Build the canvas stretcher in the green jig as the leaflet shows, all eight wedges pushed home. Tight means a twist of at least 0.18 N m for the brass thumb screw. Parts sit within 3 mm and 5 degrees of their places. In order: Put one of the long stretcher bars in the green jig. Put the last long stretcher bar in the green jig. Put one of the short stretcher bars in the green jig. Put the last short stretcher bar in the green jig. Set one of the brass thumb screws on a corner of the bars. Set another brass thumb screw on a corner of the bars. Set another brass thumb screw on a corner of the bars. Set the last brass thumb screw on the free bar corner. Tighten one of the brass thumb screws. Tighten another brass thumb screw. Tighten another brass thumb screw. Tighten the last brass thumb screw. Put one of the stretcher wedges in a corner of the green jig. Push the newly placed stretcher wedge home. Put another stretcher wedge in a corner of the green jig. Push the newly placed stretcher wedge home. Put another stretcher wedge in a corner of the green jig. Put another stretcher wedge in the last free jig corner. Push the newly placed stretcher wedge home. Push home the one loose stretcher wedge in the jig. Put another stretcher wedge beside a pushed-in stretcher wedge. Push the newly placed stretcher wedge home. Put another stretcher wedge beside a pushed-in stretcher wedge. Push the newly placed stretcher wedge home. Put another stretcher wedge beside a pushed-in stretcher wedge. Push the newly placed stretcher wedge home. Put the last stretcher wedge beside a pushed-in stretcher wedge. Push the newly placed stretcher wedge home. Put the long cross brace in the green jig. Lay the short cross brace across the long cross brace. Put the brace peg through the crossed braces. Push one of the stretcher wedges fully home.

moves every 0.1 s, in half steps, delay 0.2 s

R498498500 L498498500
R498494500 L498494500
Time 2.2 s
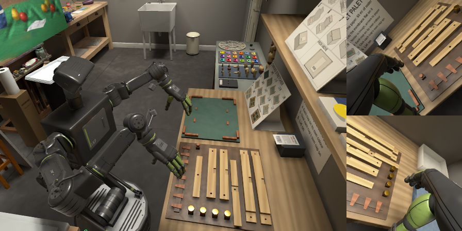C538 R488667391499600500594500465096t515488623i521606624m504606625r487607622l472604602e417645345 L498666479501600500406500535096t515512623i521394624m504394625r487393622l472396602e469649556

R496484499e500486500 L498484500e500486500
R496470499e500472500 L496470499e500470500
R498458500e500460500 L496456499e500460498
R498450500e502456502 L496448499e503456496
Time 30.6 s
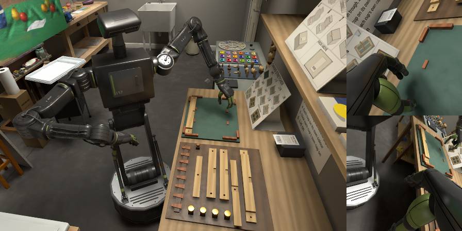C538 R433691435500600500550500587096t515488623i521606624m504606625r487607622l472604602e351638421 L573704545502600500430501571049t515485624i524422625m507421625r490459566l479461560e521598594

L510500461500496500500
L514502440500494500500
L519500424500490500500
L523500405500488500500
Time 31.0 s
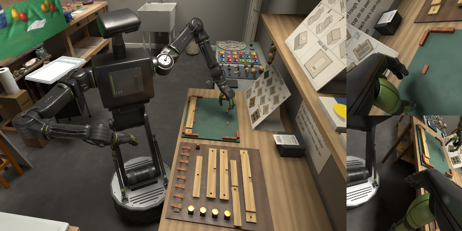C538 R433691435500600500550500587096t515488623i521606624m504606625r487607622l472604602e351638421 L575704537501600500428501569049t515485624i524422625m507421625r490459566l479461560e526600592

L525502391500486498500
L525502381500484498500
L524500376500482500500
L520500376500482500500
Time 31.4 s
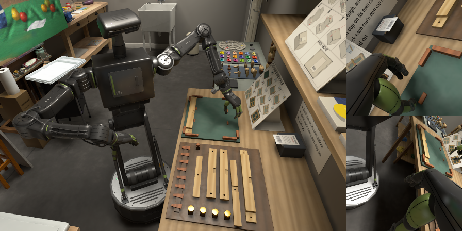C538 R433691435500600500550500587096t515488623i521606624m504606625r487607622l472604602e351638421 L581705514502600500421501561049t515485624i524422625m507421625r490459566l479461560e539608583

L520500374500480498500
L516500373500480498500
L512500374500480498500
R498498502 L508500375500480498500
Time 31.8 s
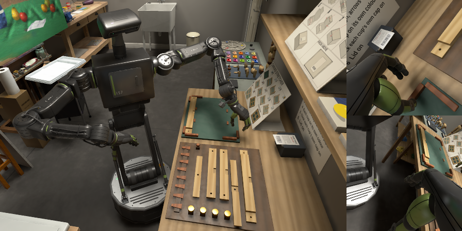C538 R433691435500600500550500587096t515488623i521606624m504606625r487607622l472604602e351638421 L586706487501600500413501549049t515485624i524422625m507421625r490459566l479461560e552624567

L502498374500480498500
L494498373500480498500
L488498373500480498500
L482498374500482498500e491546368
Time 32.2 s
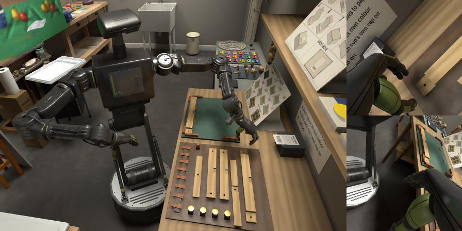C538 R433691435500600500550500587096t515488623i521606624m504606625r487607622l472604602e351638421 L587706459500600500406500535049t515485624i524422625m507421625r490459566l479461560e558642543

L477498377500484500500
L476496381500484498500
L477500390500486498500
L479510408498488498500
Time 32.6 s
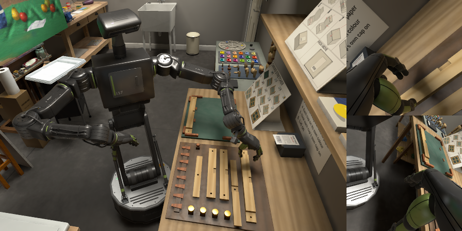C538 R433691435500600500550500587096t515488623i521606624m504606625r487607622l472604602e351638421 L583707432500600501402499522049t515485624i524422625m507421625r490459566l479461560e554650514

L485524432498492498500
L491534462498496500500
L495534485500498500500
L498520498
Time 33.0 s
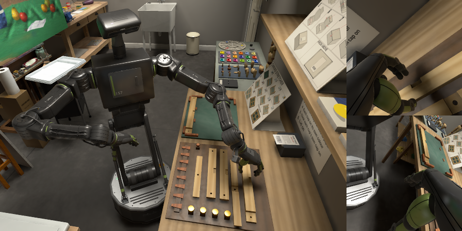C538 R433691435500600500550500587096t515488623i521606624m504606625r487607622l472604602e351637421 L580712416499600501401499515049t515485624i524422625m507421625r490459566l479461560e545654496

hold
L498498502498500500500
hold
hold
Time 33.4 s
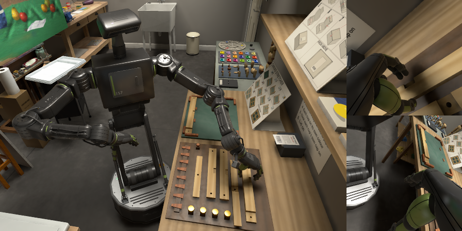C538 R433691435500600500550500587096t515488623i521606624m504606625r487607622l472604602e350637421 L580715416500600501401499515049t515485624i524422625m507421625r490459566l479461560e544655495

hold
L499498504
L499506504
L501522504
L501532504
L500532502
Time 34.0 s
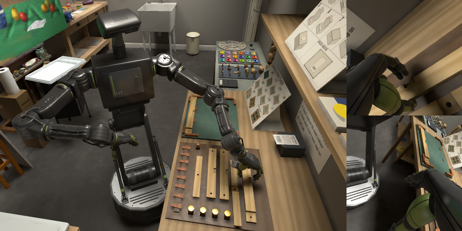C538 R433691435500600500550500587096t515488623i521606624m504606625r487607622l472604602e350637421 L580716416500600501401500515049t515485624i524422625m507421625r490459566l479461560e544656495

L498522502
L499510504500498498500
hold
L498496502
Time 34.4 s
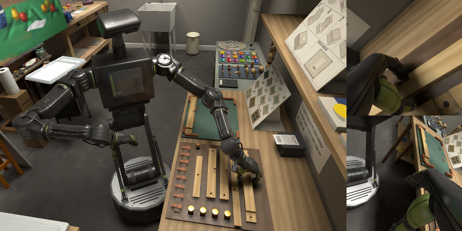C538 R433691435500600500550500587096t515488623i521606624m504606625r487607622l472604602e351637421 L580723416500600501401500515049t515485624i524422625m507421625r490459566l479461560e542659494

hold
hold
Lt500495500i500505500m500505500
hold
Lt500495500m500505500
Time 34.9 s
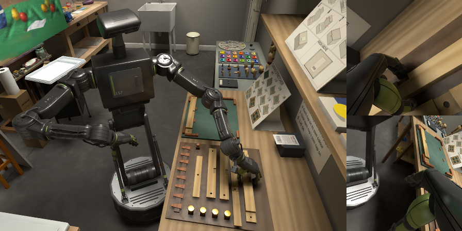C538 R433691435500600500550500587096t515488623i521606624m504606625r487607622l472604602e351637421 L580723416500600501401500514047t515484624i524423625m507422625r490459566l479461560e542659494

Lt500496500i500504500m500505500
Lt500496500i500504500
Lt500494499i500502500m499504499r500500499l500500499
Lt502476494i499510498m499511496r500500497l501500498
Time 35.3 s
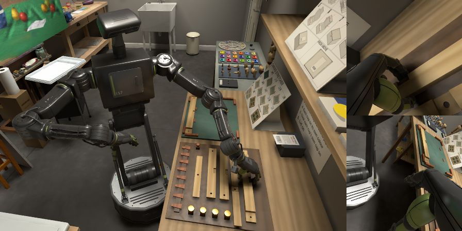C538 R433691435500600500550500587096t515488623i521606624m504606625r487607622l472604602e351637421 L580723416500600501401500514037t515480625i524428625m507428626r490459566l479461560e542659494

Lt504462486i498517495m499518493l501500497
Lt504462486i498518495m499518493r500500497
Lt504464487i498518495m499519493r500500497l501500497
L500494502t503467489i498517496m499518494r500500497
L500478502t502471491i499515497m500516495r500500497l501500498e504488499
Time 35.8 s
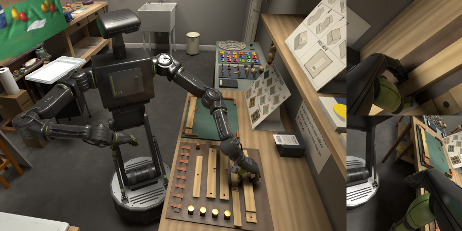C538 R433691435500600500550500587096t515488623i521606624m504606625r487607622l472604602e350637421 L580723416500600501401500514034t515477624i523429625m506428625r490460563l479461557e542659494

L498456502500502500500t502475493i499512497m500513496r500500497l500500498e512478502
L495434505500512500500t501480495i500510498m500510497l500500498e522474521
L491426515500524500500t501485496i499507498m500508497r500499497l500500498e533472541
L478438541498538500500t500488498i499506499m500507498l500499498e546474576
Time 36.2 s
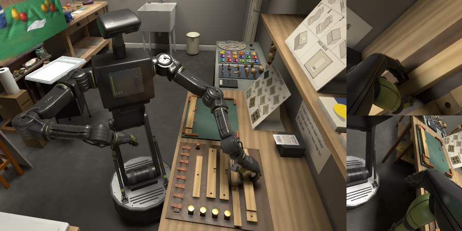C538 R433691435500600500550500587096t515488623i521606624m504606625r487607622l472604602e350638421 L580717416500600501401500516034t515478624i523429625m506429626r490460560l479461554e545655496

L462460570500550500500t500489498i499505499e550478608
L453480585500554500500t501484496i499508498m500509497r499499499l500499499e542478618
L451492584500554502500t501479495i499509498m500510497l500499499
L452498580500556502500t501478495i499510498m500511497r499499499
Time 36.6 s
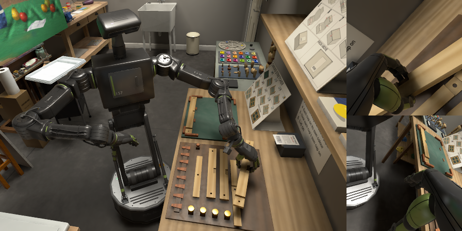C538 R433691435500600501550500587096t515488623i521606624m504606625r487607622l472604602e350638421 L575706426502600501411501545036t515479625i523429625m506429626r491459557l479460552e555649518

L452500578500556502500t502476493i499511497m499512496r500499499l500499499
L455498577500556502500
L457498575500554500500t502477494r500499499l500499500
L461498574500554500500i499511498m500512496
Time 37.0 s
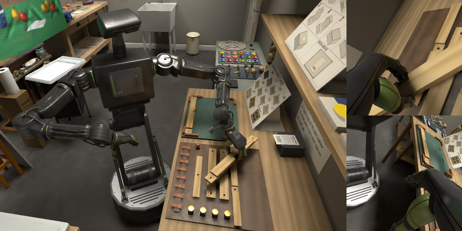C538 R433691435500600500550500587096t515488623i521606624m504606625r487607622l472604602e351637421 L565705443502600500436502577034t515478624i523429625m506429626r490458556l478459551e558642540

L465498575500556502500
L473498576500556502500
L477498575500554500500t501478494m500511496
L484498570500552500500t501480495i499510498
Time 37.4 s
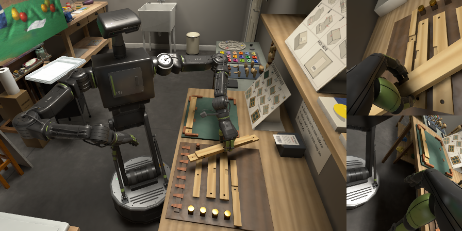C538 R433691435500600500550500587096t515488623i521606624m504606625r487607622l472604602e351637421 L557705459502600499473501596035t515478624i523429625m506429626r490457556l478458551e556632557

L491496566500548500500i499509498m499510497
L498498563500544500500t501481496m499510497
L500498563500544500500
L504498564500546500500t501482496e486490528
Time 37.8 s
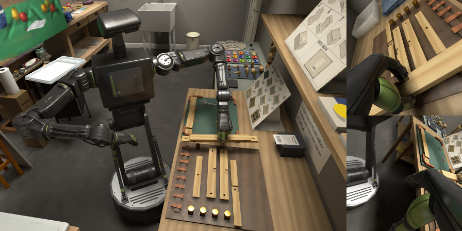C538 R433691435500600500550500587096t515488623i521606624m504606625r487607622l472604602e351638421 L554705474502600499511501599035t515478624i523429625m506429626r490457556l478458551e552624567

L509496567498550500500e484498530
L515496572498554500500i500508498m500509497
L520498577500556500500
L527494572498556498500
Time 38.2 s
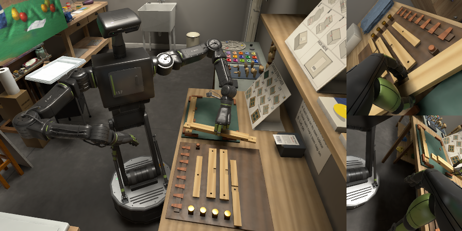C538 R433692435500600500550500587096t515488623i521606624m504606625r487607622l472604602e351638421 L556706488502600498544501590035t515479624i523429625m506429626r490457556l478458551e549622573

L533498572500556498500
L537498570500556500500
L541498571500556500500
L545498574500556498500
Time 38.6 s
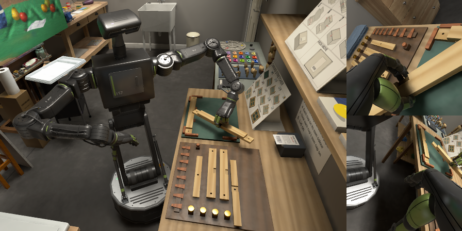C538 R433691435500600500550500587096t515488623i521606624m504606625r487607622l472604602e351638421 L563706504501600497577501564035t515479624i524429625m507429626r490457556l478458551e549623574

L547498574500556498500
L548498577500554498500
L551498581503554496500
L552502579503554496500
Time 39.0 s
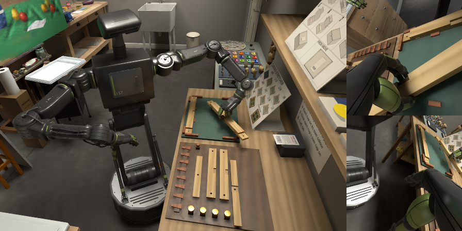C538 R433691435500600500550500587096t515488623i521606624m504606625r487607622l472604602e351638421 L572705520500600495596502528035t515479624i524429625m507429626r490457556l478458551e551625571

L544516568502548498500
L533532551502538498500
L517540530500522498500t502481495i499509498m499510497
L506534513500510498500
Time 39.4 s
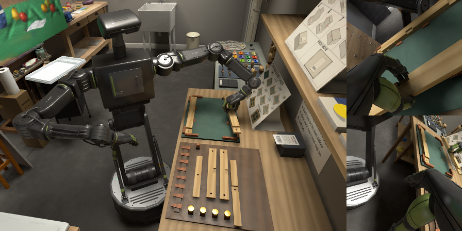C538 R433691435500600500550500587096t515488623i521606624m504606625r487607622l472604602e351638421 L583708535499600495600501492035t515479624i524429625m507429626r490457556l478458551e553628566

L499518504
Lt501480495
Lt502478494i498510498m500511496
Lt502477494
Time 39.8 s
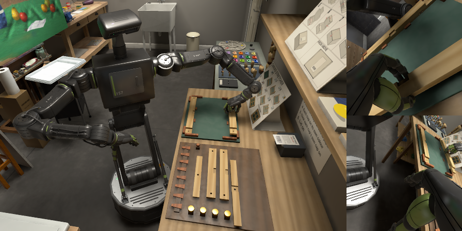C538 R433691435500600500550500587096t515488623i521606624m504606625r487607622l472604602e350638421 L584715538499600496599500485035t515479624i524429625m506429626r490457556l478458551e554630564

L498500502i499511498
L497508504
L497514506
L497510506
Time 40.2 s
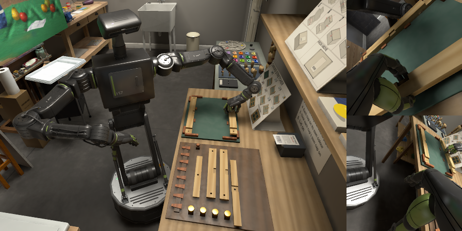C538 R433691435500600500550500587096t515488623i521606624m504606625r487607622l472604602e351638421 L584715538499600496599500485035t515478624i523429625m506429625r490457556l478458551e554630563

L498504508t501479495i499510498
L497502506502500498500
L498502500
L504502499502502498500t502480495i499509498m500510497
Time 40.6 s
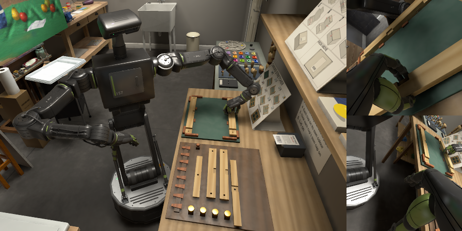C538 R433691435500600500550500587096t515488623i521606624m504606625r487607622l472604602e351638421 L584718539500600496599500485035t515478624i524429626m507429625r490457556l478458551e554631563

L509500498t502481496
L504504499
L500510500t501481496
L498512502
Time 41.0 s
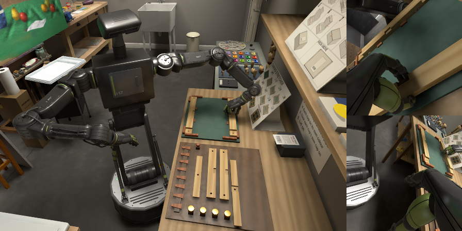C538 R433691435500600500550500587096t515488623i521606624m504606625r487607622l472604602e351638421 L586719539500600497599500484035t515478624i524428626m507428626r490457556l478458551e555632561

L498510502t501482496m499510497
L498504502
Lt501483496i499509498
Lt501482496
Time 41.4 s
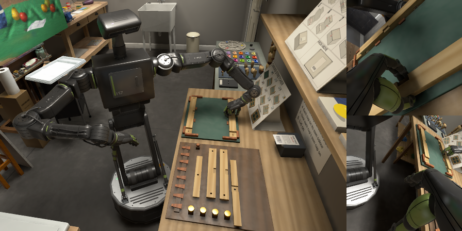C538 R433691435500600500550500587096t515488623i521606624m504606625r487607622l472604602e351638421 L586721539500600497599499484035t515478624i524429625m507428626r490457556l478458551e555633560

hold
Lt500487497i499506499m500507498
Lt500496500i500502500m500502500
Lt500501500i500499500m500499500
Lt500503500i500497500m500497500
L498498500t500505500i500495500m500494500r500500501
L498492500t500506500i500493500m500493500r500501502l500501501
L496486499t500504500i500496500m500496500r500502506l501502505
L496476501t500501500r500501504l500501504
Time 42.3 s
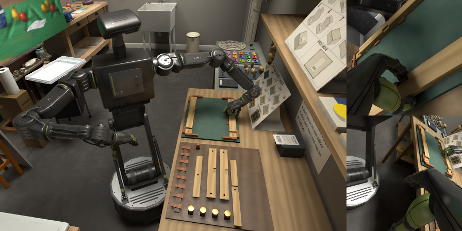C538 R434691435500600500550500587096t515488623i521606624m504606625r487607622l472604602e351638421 L586721539500600497599499484044t515483625i524424626m507424626r490457556l478458551e555633560

L498466502r500503504l501501506
L498458500r500502504
L493454493l501501503
L487452475
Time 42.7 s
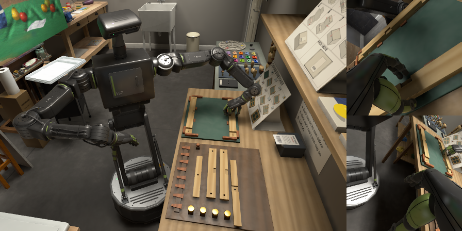C538 R433691435500600500550500587096t515488623i521606624m504606625r487607622l472604602e351638421 L586716539500600497599499484049t515485625i524421626m507421626r490460562l478460557e554630563

L477454451r500499501l500500501
L464470422r500499501l500500501
L457488398r500499501
L453498387r500500501
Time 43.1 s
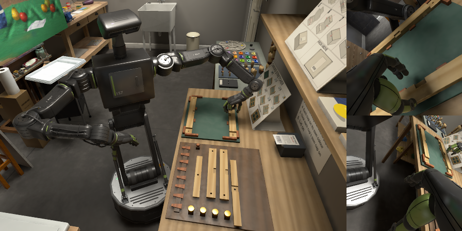C538 R433691435500600500550500587096t515488623i521606624m504606625r487607622l472604602e351638421 L582707531501600497599499484049t515485625i524421626m507421626r490460565l479461559e554629564

L451498383r500500501
L449498382500498500500e518526438
L447498384e515524434
L449496384500500500500e512522425
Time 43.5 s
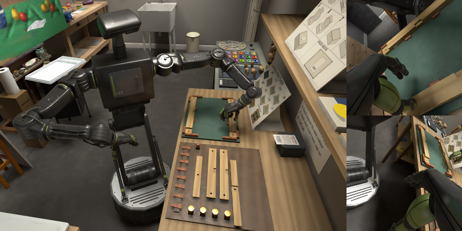C538 R433691435500600500550500587096t515488623i521606624m504606625r487607622l472604602e351638421 L573707506501600498599499484049t515485625i524421626m507421626r490460566l479461560e557634553

L449498384
L449496382
L449498382
L451498385
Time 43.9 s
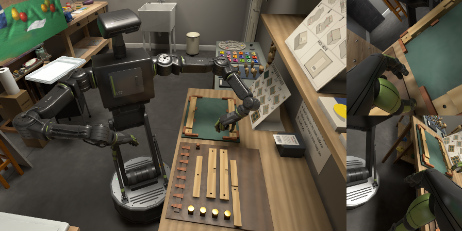C538 R433691435500600500550500587096t515488623i521606624m504606625r487607622l472604602e351638421 L562707480500600499599500485049t515485625i524421626m507421626r490460566l479461560e559639536

L449498384
L449496384e476512391
L451496387
L452496391
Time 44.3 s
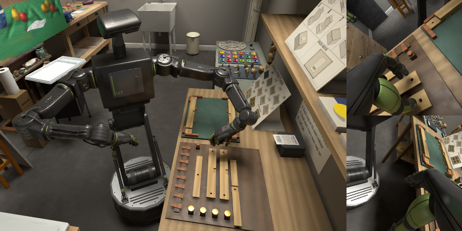C538 R433691435500600500550500587096t515488623i521606624m504606625r487607622l472604602e351638421 L551707454500600499599500485049t515485625i524421626m507421626r490460566l479461560e555644513

L454500399
L463514417
L473526440
L484534466
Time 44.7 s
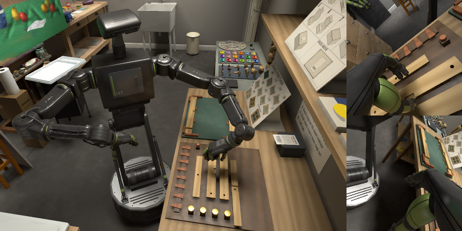C538 R433691435500600500550500587096t515488623i521606624m504606625r487607622l472604602e351638421 L542707431499600499599500485049t515485625i524421626m507421626r490460566l479461560e545646492

L492532488
L498520500
hold
hold
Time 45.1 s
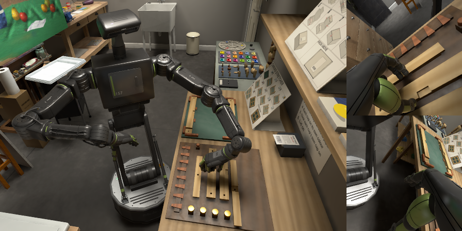C538 R433691435500600500550500587096t515488623i521606624m504606625r487607622l472604602e350638421 L539715424499600499599500485049t515485625i524421626m507421626r490460566l479461560e539650485

hold
hold
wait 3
L499508506t500498500i500501500m500502500
L498518508t500499500i500502500
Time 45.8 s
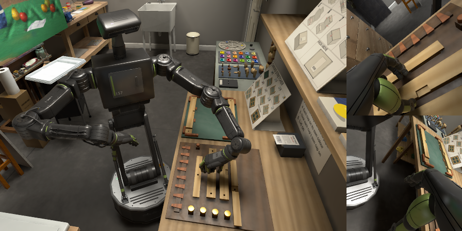C538 R433691435500600500550500587096t515488623i521606624m504606625r487607622l472604602e350638421 L539715424500600498599500485049t515485625i524421626m507421626r490460566l479461560e539650485

L497522506502502500500
L497518504
L498508502500500500500
L497500504
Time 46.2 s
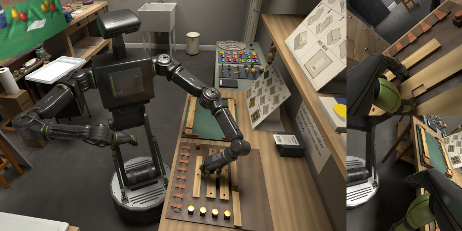C538 R433691435500600500550500587096t515488623i521606624m504606625r487607622l472604602e350638421 L539720425499600499599501484046t515484625i524423626m507423626r490460566l479461560e537652483

L493496505
L491498504
L493504503
L497510504
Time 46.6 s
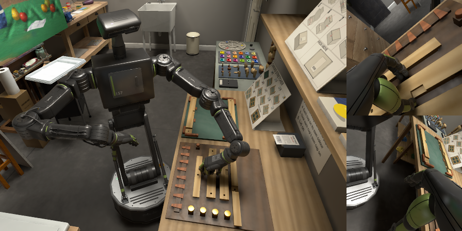C538 R433691435500600500550500587096t515488623i521606624m504606625r487607622l472604602e350638421 L538720425499600499599500485046t515484625i524423626m507423626r490460566l479461560e538652484

L500508502
hold
hold
L497496504
